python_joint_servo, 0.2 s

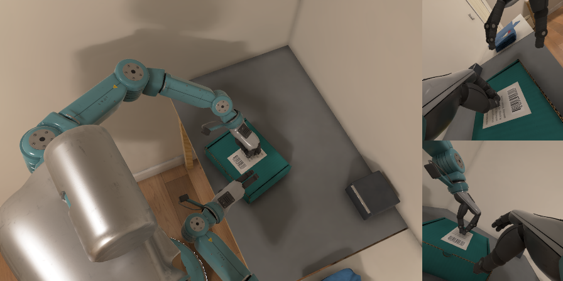R joints 35 27 -86 121 -44 -90 100, 419 -49 137, 62 16 -77, 78 -21 59, 90, tips 15 -5 124, 21 100 126, 4 99 126. L joints 81 21 -107 67 129 -31 -61, 531 17 86, 2 -14 -99, -19 97 -14, 0, tips 14 -43 124, 21 -51 126, 4 -49 125. Torso joints 345. Base. Camera 89 -273 1254, 30 32 -90, 73 -68 0
right.servo_j([0.611, 0.470, -1.502, 2.110, -0.763, -1.578, 1.750])
right.gripper.move(0.090)
right.move_thumb(0.015, -0.005, 0.124)
right.move_index(0.021, 0.100, 0.126)
right.move_middle(0.004, 0.099, 0.126)
left.servo_j([1.417, 0.360, -1.861, 1.168, 2.247, -0.543, -1.058])
left.gripper.move(0.000)
left.move_thumb(0.014, -0.043, 0.124)
left.move_index(0.021, -0.051, 0.126)
left.move_middle(0.004, -0.049, 0.125)
torso.move(0.345)
base.move(0.000, 0.000, 0.000)

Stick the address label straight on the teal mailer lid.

right.servo_j([0.616, 0.559, -1.460, 2.168, -0.669, -1.504, 1.778])
right.gripper.move(0.089)
right.move_thumb(0.015, -0.005, 0.125)
right.move_index(0.021, 0.099, 0.126)
left.servo_j([1.395, 0.354, -1.852, 1.150, 2.245, -0.545, -1.076])
left.move_thumb(0.015, -0.043, 0.123)
left.move_index(0.021, -0.049, 0.125)
left.move_middle(0.004, -0.050, 0.125)
